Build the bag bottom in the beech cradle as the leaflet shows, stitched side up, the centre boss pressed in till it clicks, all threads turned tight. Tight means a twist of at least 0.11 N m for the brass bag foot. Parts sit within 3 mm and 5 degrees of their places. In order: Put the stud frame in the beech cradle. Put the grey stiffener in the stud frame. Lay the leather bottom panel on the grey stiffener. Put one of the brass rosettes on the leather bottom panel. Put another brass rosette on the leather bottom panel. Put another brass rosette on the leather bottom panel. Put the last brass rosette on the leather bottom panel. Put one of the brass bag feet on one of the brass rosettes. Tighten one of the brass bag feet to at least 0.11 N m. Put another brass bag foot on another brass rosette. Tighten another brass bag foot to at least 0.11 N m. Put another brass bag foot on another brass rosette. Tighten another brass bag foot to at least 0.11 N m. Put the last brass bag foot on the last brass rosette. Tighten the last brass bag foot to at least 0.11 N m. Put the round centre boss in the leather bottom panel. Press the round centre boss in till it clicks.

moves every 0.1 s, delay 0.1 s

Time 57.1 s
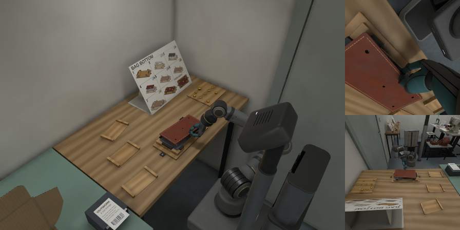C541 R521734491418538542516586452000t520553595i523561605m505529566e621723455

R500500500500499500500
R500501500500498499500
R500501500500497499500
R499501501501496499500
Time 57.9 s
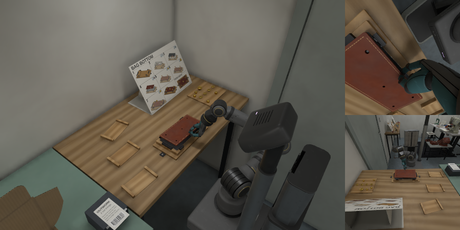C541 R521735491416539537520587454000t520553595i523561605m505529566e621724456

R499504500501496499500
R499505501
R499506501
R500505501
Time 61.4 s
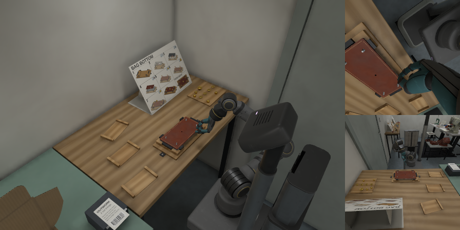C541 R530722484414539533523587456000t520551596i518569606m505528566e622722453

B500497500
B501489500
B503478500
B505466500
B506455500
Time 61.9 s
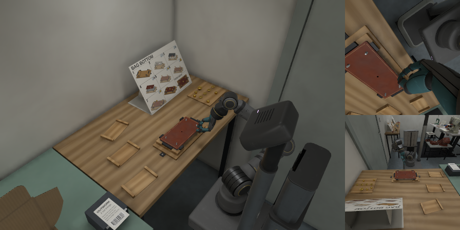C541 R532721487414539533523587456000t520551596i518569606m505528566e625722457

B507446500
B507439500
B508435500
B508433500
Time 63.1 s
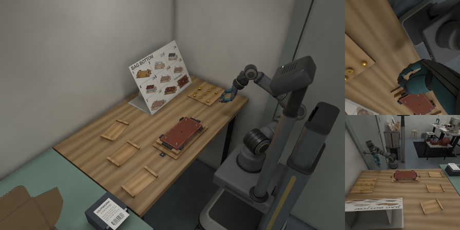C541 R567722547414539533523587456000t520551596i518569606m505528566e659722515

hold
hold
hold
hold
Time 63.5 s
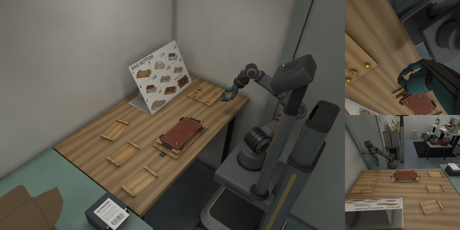C541 R568722548414539533523587456000t520551596i518569606m505528566e660722517

Rt499498501i499501500
Rt497485507i498506500m500501500
Rt495463511i497514500m500503500
Rt494447507i496517498m501504498
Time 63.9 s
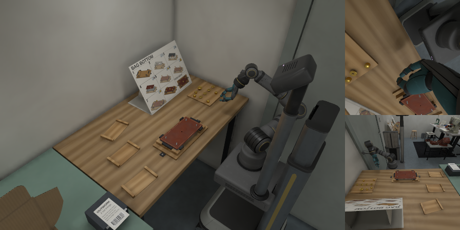C541 R568722548414539533523587456000t519544600i517573606m505529566e660722517

Rt495453501i496513498m501507497
Rt497469496i498507498m500505498
Rt499485497
Rm500501500
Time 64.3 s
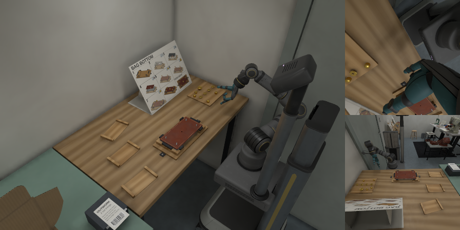C541 R568722548414539533523587456057t513493604i513589604m505536563e660722517

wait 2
R499500501499501500500
R498501503497504499500
R496502505493509499500
R494503508489514498500e493490504
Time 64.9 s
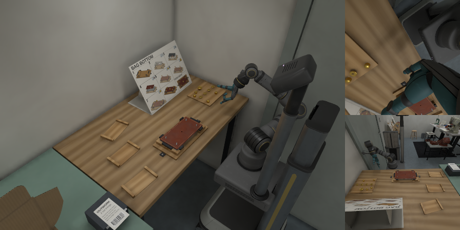C541 R568722548414539533523587456060t513489603i513587605m505536563e660722517

R492504511485520498500e491487505
R490506514482527497500e488484506
R490507516479533496500e485480506
R489508518477539495500e482477506
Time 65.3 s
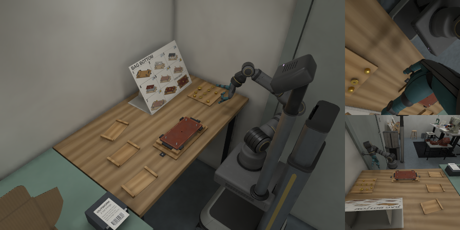C541 R566723551421546542516580442060t513489603i513587605m505536563e658718518

R488508519475544494500e479474505
R488508520474549494500e476472504
R488508520473554494500e474471502
R488506520474559495500e472470501
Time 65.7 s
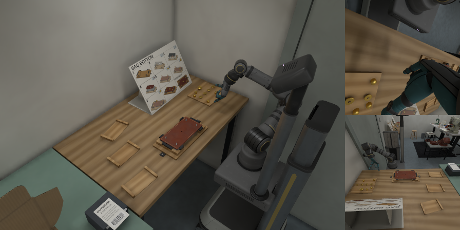C541 R563727558452566558484558420060t513489603i513587605m505536563e651710520

R488504520476563496500e470470499
R487500520478566497500e469471496
R486497520480567499500e468472494
R485493519482568502500e467473492
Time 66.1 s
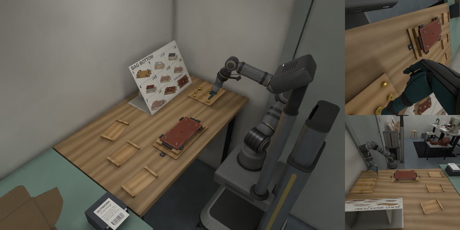C541 R561729564491582556441541431060t513489603i513587605m505536563e642700520

R484488519485567504500e468474489
R483484519489566507500e468476487
R483479519492564510500e470478486
R483476519494561512500e472481484
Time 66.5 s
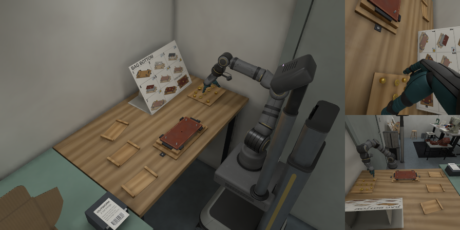C541 R557727569525592531406530485060t513489603i513587605m505536563e630692517

R483473518496556514500e473483484
R483471517498551516500e475485484
R484470515500545516500e479487484
R486471513501539516500e482489485
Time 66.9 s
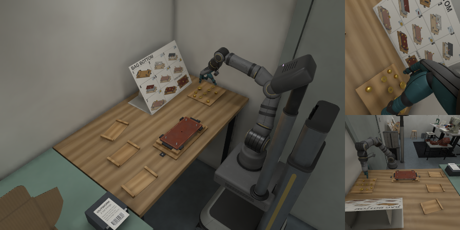C541 R551718575523597504417517553060t513489603i513587605m505536563e621686512

R488473510502532515500e485491486
R491477508502526513500
R493481506502519510500
R495487504501513507500
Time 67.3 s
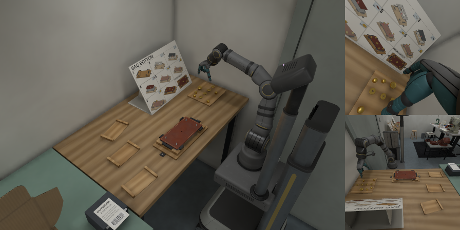C541 R546709578506600499443504582060t513489603i513587605m505536563e616683508

R497493503501507504500
hold
hold
hold
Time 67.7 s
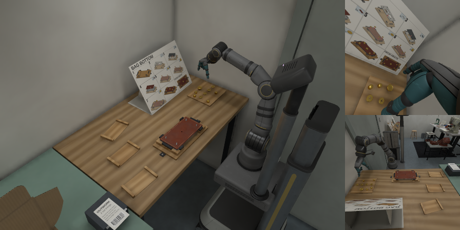C541 R545706579500600500452500588060t513489603i513587605m505536563e614682506

hold
R498502500
R496507500499499499500
R493515500498498498500e493500501
R490523500497498496500e489500500
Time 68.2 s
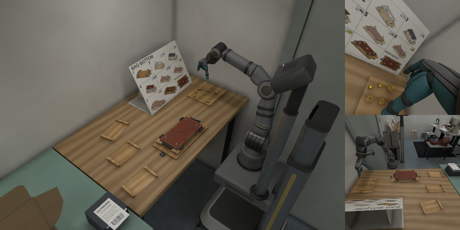C541 R545707579500600500452500588060t513489603i513587605m505536563e614682506

R488530499497497495500e486499498
R487535498497497495500e484498497
R488538498497497495500e483498495
R490538498498497495500e482498493
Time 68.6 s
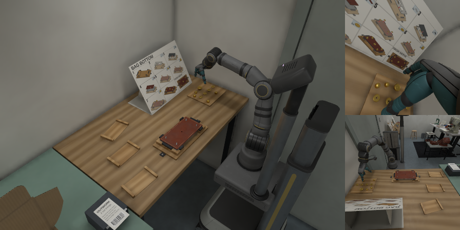C541 R541717579506600496449506586060t513489603i513587605m505536563e610682506

R493536498499498495500e482497491
R496532497e483497488
R500527498e485496486
R503521499501500500500e488496484
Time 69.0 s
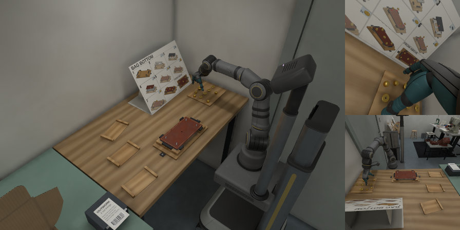C541 R539728578511599495448510585060t513489603i513587605m505536563e604681504

R506515501502501502500e492496484
R509509502503502503500e495497484
R511504503503503504500e498497484
R511501503503503505500e500497486
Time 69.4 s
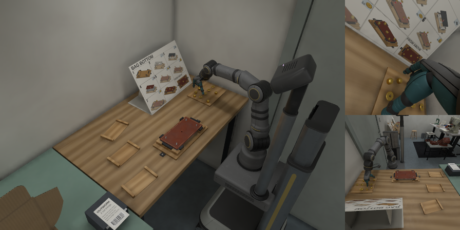C541 R540734578509600497449508586060t513489603i513587605m505536563e601680498

R511499504502503506500e502497488
R510498504502503505500
R509498503502502505500
R506498503502502504500
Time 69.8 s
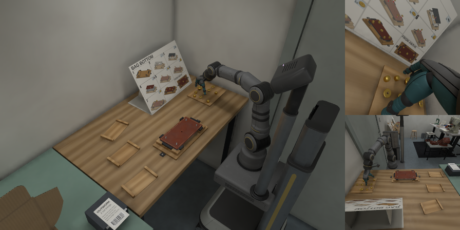C541 R544734579503600499451502587060t513489603i513587605m505536563e601679494

R504499502
hold
hold
hold
R500501500t500503501i500496501
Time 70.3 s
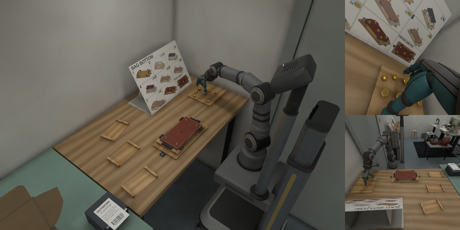C541 R545733580500600500453500588060t513489603i513587605m505536563e602678493

R500503500t500508501i500491497
R500505501t500511497i500488491
R500506501t500512493i500491489
R500507501t500512487i500492488
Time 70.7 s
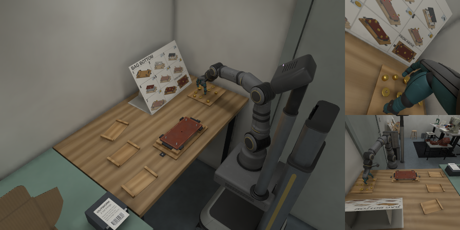C541 R545734580500600500453500588043t513499603i513574600m505536563e602678493

R500508501t500511489i500491494
R500508501t500511493i500491497
R500508502t500508497i500498499
R501508502t500503499i501497499
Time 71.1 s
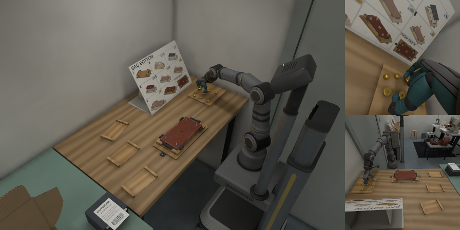C541 R545737580500600500453500588025t513513591i513564592m505536563e602678493

R501508502t500500499i500498499
R501509501t500502499i501494499m500500498
R500508501t500502500i500499500m500501500
R500508501t500503499i500496499m500500499
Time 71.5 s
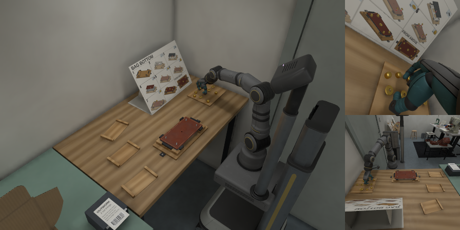C541 R545740580500600500453500588020t513516590i514560591m505536562e602679494

R500508501t500501500i499502500m500500501
R500508501i500502500
R500508501
R500508501
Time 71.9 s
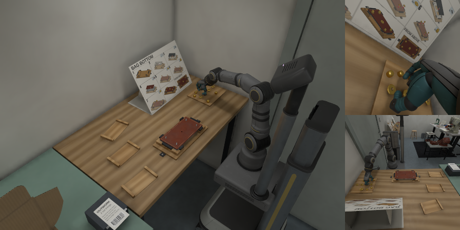C541 R545742580500600500453500588019t513517590i514561591m505536562e601679494

R500508501
R500508502
R500508502
R500510502
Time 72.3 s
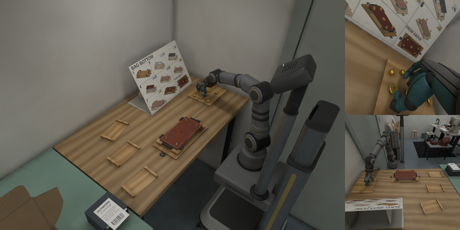C541 R545745581500600500453500588020t513517590i514562591m505536563e601679495

R501512501
R500514501
R500514501
R500510500
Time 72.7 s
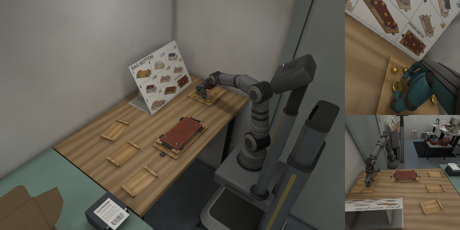C541 R545749581500600500453500588020t513517590i514562591m505536563e601679496

hold
R500502500
hold
hold
Rt501505500i500496500
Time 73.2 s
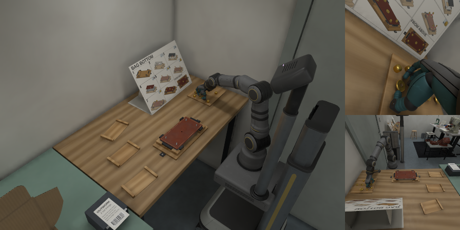C541 R545751581500600500453500588020t513517590i514562591m505536563e600679497

hold
Ri500496500
Ri500496500
Rt500501500i500496500
